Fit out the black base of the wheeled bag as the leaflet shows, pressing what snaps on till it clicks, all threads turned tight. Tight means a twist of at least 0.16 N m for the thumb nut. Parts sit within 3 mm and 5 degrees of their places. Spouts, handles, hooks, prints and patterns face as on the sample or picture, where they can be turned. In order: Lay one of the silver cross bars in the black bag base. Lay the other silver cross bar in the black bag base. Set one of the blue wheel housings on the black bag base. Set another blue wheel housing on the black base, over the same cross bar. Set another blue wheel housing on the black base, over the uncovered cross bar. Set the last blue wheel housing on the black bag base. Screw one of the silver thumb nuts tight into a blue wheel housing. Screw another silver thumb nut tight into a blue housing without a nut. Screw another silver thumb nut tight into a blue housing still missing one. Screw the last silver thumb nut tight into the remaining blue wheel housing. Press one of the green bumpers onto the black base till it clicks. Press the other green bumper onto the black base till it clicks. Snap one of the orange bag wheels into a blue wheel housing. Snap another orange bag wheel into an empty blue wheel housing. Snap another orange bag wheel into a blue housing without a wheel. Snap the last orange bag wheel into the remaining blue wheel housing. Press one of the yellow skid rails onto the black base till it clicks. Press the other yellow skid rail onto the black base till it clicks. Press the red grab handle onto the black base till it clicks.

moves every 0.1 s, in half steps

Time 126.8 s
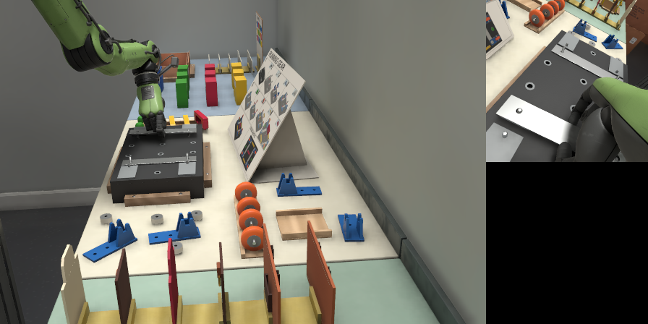C523 R447628591514598514505513401014t517527607i518566608m506545562r490543556e417558544

hold
hold
hold
R500504500
R500508500
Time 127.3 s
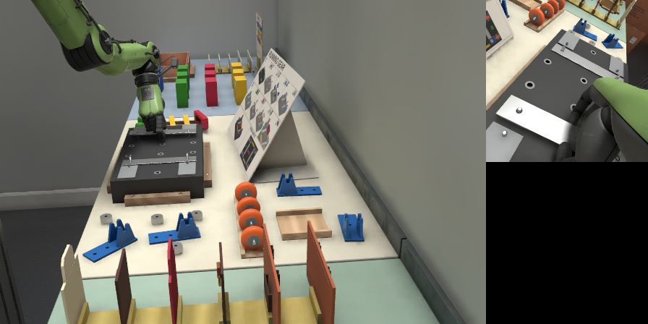C523 R447628591514598514505514401014t517527607i518566608m506545562r490543556e417558544

R500512500
R500514500500500500500
R500510500
R500504500500500500500
